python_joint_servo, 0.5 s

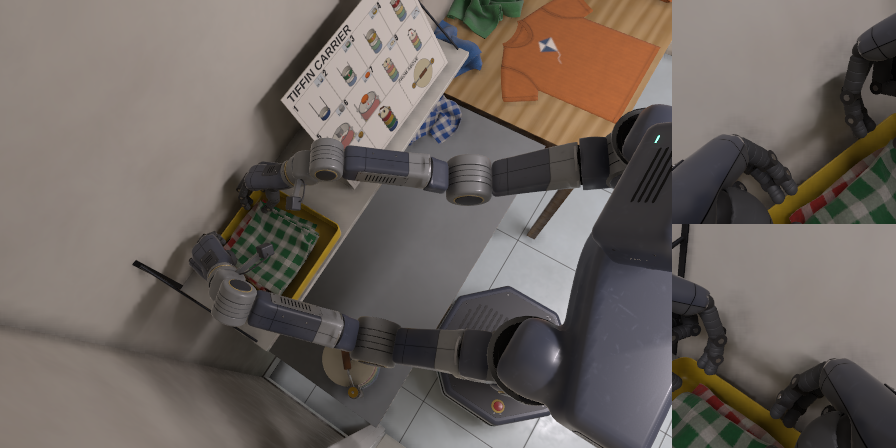R joints -29 71 -4 36 7 -50 21, 703 197 462, 16 41 -90, 93 24 28, 22, tips 15 28 125, 24 66 126, 6 66 125, -10 40 66, -22 39 60. L joints 21 60 0 61 33 -77 -24, 702 319 459, 24 -21 -95, -95 16 -28, 23, tips 14 -28 125, 23 -65 126, 6 -66 126, -10 -40 66, -21 -39 60. Torso joints 805. Base. Camera 204 371 1484, 29 -21 -93, -82 -56 -13
right.servo_j([-0.503, 1.241, -0.074, 0.622, 0.125, -0.869, 0.359])
right.gripper.move(0.022)
right.move_thumb(0.015, 0.028, 0.125)
right.move_index(0.024, 0.066, 0.126)
right.move_middle(0.006, 0.066, 0.125)
right.move_ring(-0.010, 0.040, 0.066)
right.move_little(-0.022, 0.039, 0.060)
left.servo_j([0.374, 1.039, 0.003, 1.060, 0.567, -1.336, -0.422])
left.gripper.move(0.023)
left.move_thumb(0.014, -0.028, 0.125)
left.move_index(0.023, -0.065, 0.126)
left.move_middle(0.006, -0.066, 0.126)
left.move_ring(-0.010, -0.040, 0.066)
left.move_little(-0.021, -0.039, 0.060)
torso.move(0.805)
base.move(0.000, 0.000, 0.000)

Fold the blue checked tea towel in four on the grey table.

right.servo_j([-0.526, 1.138, -0.094, 0.938, 0.071, -1.032, 0.428])
right.gripper.move(0.026)
right.move_thumb(0.015, 0.026, 0.125)
right.move_index(0.024, 0.067, 0.126)
right.move_middle(0.006, 0.067, 0.125)
right.move_ring(-0.010, 0.040, 0.065)
right.move_little(-0.021, 0.039, 0.060)
left.servo_j([0.418, 0.987, -0.009, 1.295, 0.603, -1.460, -0.353])
left.gripper.move(0.026)
left.move_thumb(0.015, -0.026, 0.125)
left.move_index(0.023, -0.067, 0.126)
left.move_middle(0.006, -0.067, 0.126)
left.move_little(-0.021, -0.039, 0.059)
